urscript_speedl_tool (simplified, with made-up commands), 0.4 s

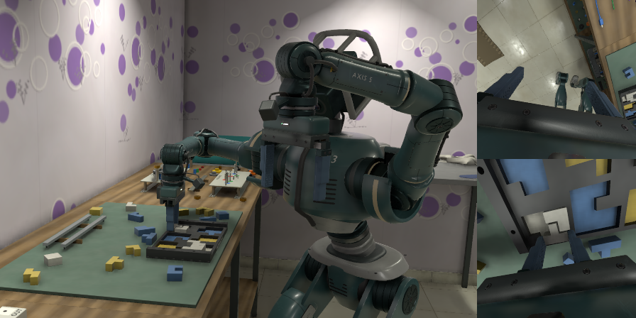R -180 458 1513, 0 100 0, -14 0 -99, 40. L 97 192 878, 0 100 0, -66 0 75, 110. Base. Camera 499, 1 17 99, 100 -3 0

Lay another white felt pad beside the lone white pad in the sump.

right: speedl(in_tool([0.000, 0.000, 0.000, 0.00, 0.00, 0.00]), a=5)
right: rq_move(122)
left: speedl(in_tool([0.000, 0.000, 0.000, 0.00, 0.00, 0.00]), a=5)
left: rq_move(0)
set_base([0.000, 0.000, 0.000])
